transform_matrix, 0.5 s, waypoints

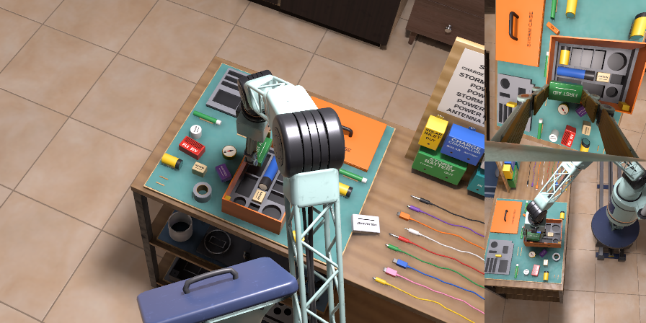R 794 264 943, 17 -4 -98, -96 24 -18, 87. Base. Camera -346 174 2612, 54 6 -84, 18 -98 4
matrix: -0.239 -0.956 0.172 0.794 -0.971 0.236 -0.038 0.264 -0.004 -0.176 -0.984 0.943; gripper: 0.087
base: 0.000 0.000 0.000

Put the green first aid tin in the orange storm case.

matrix: -0.239 -0.955 0.174 0.794 -0.971 0.236 -0.038 0.264 -0.005 -0.178 -0.984 0.894; gripper: 0.079
